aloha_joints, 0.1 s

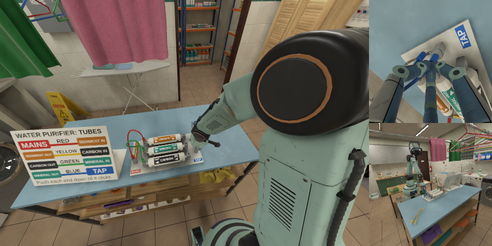R joints -10 14 130 -42 13 -68, 430 41 100, 35 -8 -94, -42 88 -23, 0, tips 0 -7 147, 3 3 146, -8 6 147. Torso joints 294. Base. Head -12 46. Camera 48 194 688, 68 -14 -72, -20 -98 0
[-0.167, 0.249, 2.272, -0.732, 0.227, -1.188, 0.00, 0.000, -0.007, 0.147, 0.003, 0.003, 0.146, -0.008, 0.006, 0.147, 0.294, 0.000, 0.000, 0.000, -0.201, 0.800]

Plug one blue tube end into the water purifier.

[-0.162, 0.287, 2.264, -0.791, 0.211, -1.130, 0.08, 0.000, 0.010, 0.137, -0.016, -0.009, 0.131, 0.012, -0.007, 0.133, 0.294, 0.000, 0.000, 0.000, -0.201, 0.800]
